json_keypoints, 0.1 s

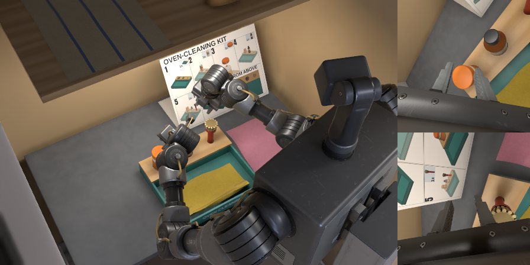R 649 -192 988, 32 -9 -94, -93 -21 -30, 40. L 609 15 992, 59 -18 -78, -80 -21 -56, 40. Base. Camera -210 670 2306, 46 -45 -77, -69 -72 1
{"right": {"points": [610.9, -181.2, 1101.6, 677.2, -185.8, 997.3, 621.4, -198.4, 979.5]}, "left": {"points": [537.7, 36.4, 1085.9, 584.9, 8.6, 975.0, 633.1, 21.3, 1008.7]}, "base": [0.0, 0.0, 0.000]}

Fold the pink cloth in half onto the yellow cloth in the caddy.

{"right": {"points": [610.2, -180.9, 1101.6, 676.6, -185.4, 997.4, 620.8, -198.0, 979.6]}, "left": {"points": [537.5, 36.5, 1086.3, 584.8, 8.7, 975.4, 633.0, 21.5, 1009.1]}, "base": [-16.0, 0.8, -0.109]}
